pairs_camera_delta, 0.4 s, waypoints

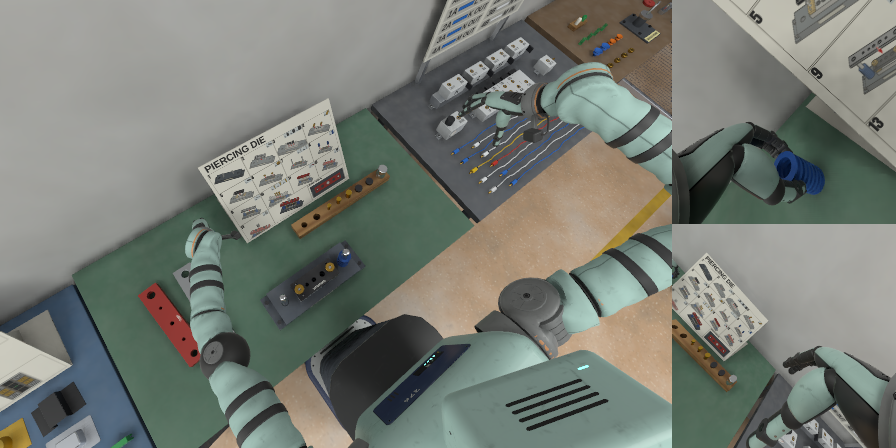R 317 -214 690, -8 36 93, -61 -76 24, 81, tips 13 -10 103, 20 89 104, 5 90 105. L -388 35 960, -9 36 93, 60 76 -24, 31, tips 13 -17 104, 20 -60 105, 6 -61 105. Base. Camera 1844, 8 -36 -93

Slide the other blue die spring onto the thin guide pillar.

R: position x=+0 y=+0 z=+0 thumb thumb_x=+0 thumb_y=+0 thumb_z=+0 index index_x=+0 index_y=+0 index_z=+0 middle middle_x=+0 middle_y=+0 middle_z=+0 | L: position x=+5 y=-26 z=-56 rotation rx=-0.4 ry=+1.1 rz=+3.2 grip=-15 thumb thumb_x=+0 thumb_y=-13 thumb_z=-2 index index_x=+0 index_y=+7 index_z=-1 middle middle_x=+0 middle_y=+6 middle_z=-2 | base forward=+0 left=+0 turn_left=+0.0
